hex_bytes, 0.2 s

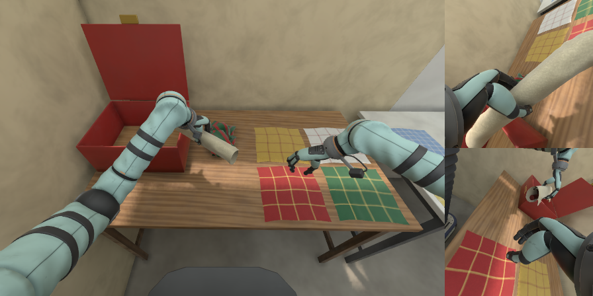R 246 474 333, 0 100 1, -93 0 37, 27, tips 12 20 105, 18 59 105, 3 59 105. L -68 448 455, 0 100 0, -52 0 -85, 28, tips 13 -15 104, 18 -57 106, 3 -56 105. Base. Head 0 46. Camera 1483, 0 74 67, 100 0 0

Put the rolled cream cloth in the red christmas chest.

800800800800800800AB18008008008008008008008008007357FE7DE8007F890BD46800800800800800800800800800800800800800800
